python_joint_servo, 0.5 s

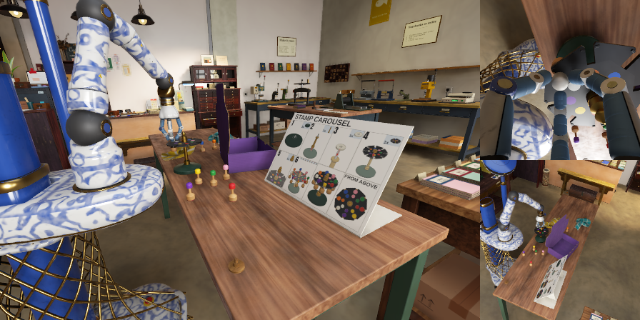R joints -73 15 -14 116 5 50 85, 255 339 977, 0 0 -100, 87 -50 0, 25, tips 0 -21 146, 18 10 146, -17 11 146. Torso joints 532. Base. Camera 350 -720 1191, 20 93 -32, 97 -22 -4
arm.servo_j([-1.270, 0.263, -0.253, 2.016, 0.089, 0.872, 1.489])
arm.gripper.move(0.025)
arm.move_thumb(0.000, -0.021, 0.146)
arm.move_index(0.018, 0.010, 0.146)
arm.move_middle(-0.017, 0.011, 0.146)
torso.move(0.532)
base.move(0.000, 0.000, 0.000)

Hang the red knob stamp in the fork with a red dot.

arm.servo_j([-1.271, 0.233, -0.255, 1.993, 0.077, 0.924, 1.497])
arm.gripper.move(0.028)
arm.move_index(0.019, 0.011, 0.146)
arm.move_middle(-0.019, 0.011, 0.146)
